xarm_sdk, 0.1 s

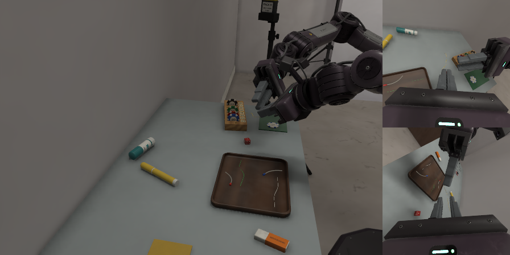R 588 117 139, 28 87 -41, 44 26 86, 17. L 572 178 138, 63 -53 -57, -46 -84 28, 1. Camera 591 947 462, 19 -87 -44, -98 -22 0
right.set_servo_cartesian([588.4, 116.7, 138.9, 115.3, -17.8, 154.1])
right.set_gripper_position(131)
left.set_servo_cartesian([571.9, 177.7, 137.7, 153.8, -50.6, -7.6])
left.set_gripper_position(6)

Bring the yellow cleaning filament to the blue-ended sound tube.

right.set_servo_cartesian([590.8, 118.6, 138.3, 116.6, -18.9, 155.7])
right.set_gripper_position(108)
left.set_servo_cartesian([571.9, 177.6, 137.7, 153.8, -50.6, -7.5])
left.set_gripper_position(39)
